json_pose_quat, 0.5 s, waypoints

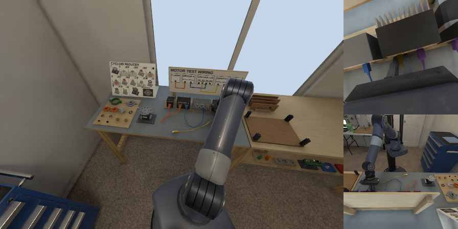R 553 -448 56, 39 -20 -90, -45 -89 0, 14. Base. Camera 16 125 762, 63 -22 -74, -33 -94 0
{"arm": {"position": [0.553, -0.448, 0.056], "rotation": [0.051, 0.948, -0.227, 0.219], "gripper": 0.014}, "base": [0.000, 0.000, 0.000]}

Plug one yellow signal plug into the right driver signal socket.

{"arm": {"position": [0.552, -0.447, 0.056], "rotation": [0.051, 0.948, -0.225, 0.219], "gripper": 0.025}, "base": [0.000, 0.000, -0.001]}
